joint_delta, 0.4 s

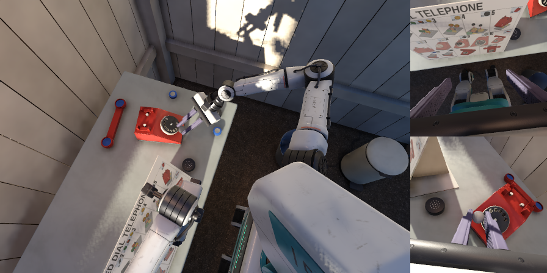R joints -41 85 18 109 114 -29 -65, 464 -351 121, 55 49 -67, 78 -59 21, 27. L joints 111 8 -83 106 -67 94 -80, 302 -33 317, 0 0 -100, 0 -100 0, 128. Torso joints 389. Base. Camera 235 -9 1058, 13 -34 -93, -95 -33 -1

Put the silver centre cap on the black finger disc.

R661417336449575590396473 L499500499501499499500500 T501
